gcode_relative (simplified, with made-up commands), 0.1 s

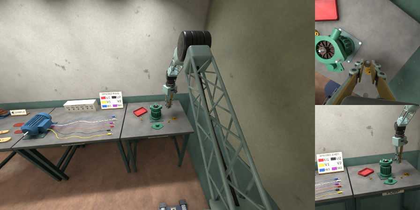R 962 -20 133, -1 0 -100, 43 -90 -1, 24. Camera 67 201 803, 81 -9 -58, -11 -99 0

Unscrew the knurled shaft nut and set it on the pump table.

G91 G1 X0.4 Y-2.6 Z-22.0 A0.4 B0.1 C-0.9 S0.2
